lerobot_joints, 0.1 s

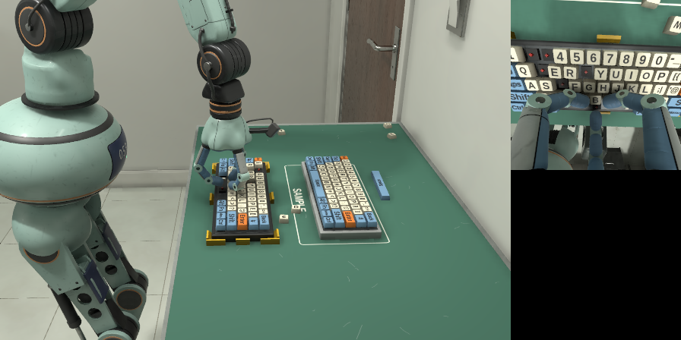R joints 32 34 119 6 24 80, 356 -229 38, 0 0 -100, -46 -89 -1, 20, tips 0 -19 132, 16 10 132, -14 8 132. Torso joints 318. Base. Camera 380 -1203 540, 3 90 -43, 100 -3 0
{"j1.pos": 32.2, "j2.pos": 33.6, "j3.pos": 119.1, "j4.pos": 6.5, "j5.pos": 23.7, "j6.pos": 79.6, "grip.pos": 14, "thumb_x.pos": 0.0, "thumb_y.pos": -18.9, "thumb_z.pos": 132.3, "index_x.pos": 16.0, "index_y.pos": 10.1, "index_z.pos": 132.3, "middle_x.pos": -14.3, "middle_y.pos": 8.1, "middle_z.pos": 131.6, "t1.pos": 317.6, "forward.pos": 0.0, "left.pos": 0.0, "turn_left.pos": 0.0}

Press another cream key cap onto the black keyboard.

{"j1.pos": 32.2, "j2.pos": 33.5, "j3.pos": 119.1, "j4.pos": 6.4, "j5.pos": 23.9, "j6.pos": 79.6, "grip.pos": 16, "thumb_x.pos": 0.0, "thumb_y.pos": -20.5, "thumb_z.pos": 132.4, "index_x.pos": 16.6, "index_y.pos": 10.6, "index_z.pos": 132.4, "middle_x.pos": -14.7, "middle_y.pos": 8.4, "middle_z.pos": 131.6, "t1.pos": 317.6, "forward.pos": 0.0, "left.pos": -0.2, "turn_left.pos": 0.0}
